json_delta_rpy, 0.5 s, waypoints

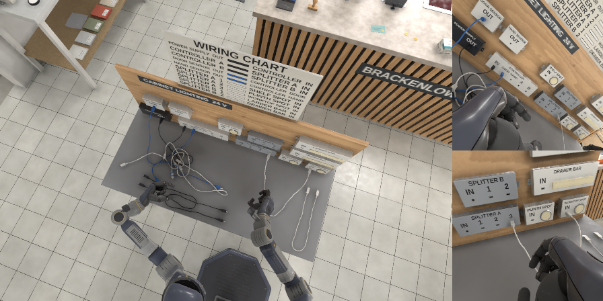R 519 82 117, 34 55 -76, 85 -53 0, 18, tips 17 24 106, 17 71 108, 7 43 75, -10 40 66, -21 39 59. L 401 444 181, 34 -93 -14, -94 -34 0, 19, tips 15 -23 124, 15 -71 126, 7 -44 74, -10 -40 66, -21 -39 60. Base. Camera 283 148 1402, 30 10 -95, 34 -94 0

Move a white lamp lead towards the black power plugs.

{"right": {"position": {"x": 0.8, "y": 0.3, "z": -0.4}, "grip": 0.20, "thumb": {"thumb_x": -0.1, "thumb_y": 0.2, "thumb_z": 0.0}, "index": {"index_x": -0.7, "index_y": 0.3, "index_z": -0.4}, "middle": {"middle_x": 0.0, "middle_y": 0.0, "middle_z": 0.1}, "ring": {"ring_x": 0.0, "ring_y": 0.1, "ring_z": 0.1}, "little": {"little_x": -0.2, "little_y": 0.6, "little_z": -0.4}}, "left": {"position": {"x": 0.8, "y": 0.4, "z": -0.5}, "thumb": {"thumb_x": 0.2, "thumb_y": -0.1, "thumb_z": 0.0}, "index": {"index_x": -0.6, "index_y": -0.1, "index_z": -0.1}, "middle": {"middle_x": 0.0, "middle_y": -0.1, "middle_z": 0.2}, "ring": {"ring_x": -0.8, "ring_y": 0.0, "ring_z": -0.3}, "little": {"little_x": -0.1, "little_y": -0.8, "little_z": -0.3}}, "base": {"forward": -18.6, "left": 142.6, "turn_left": 0.2}}
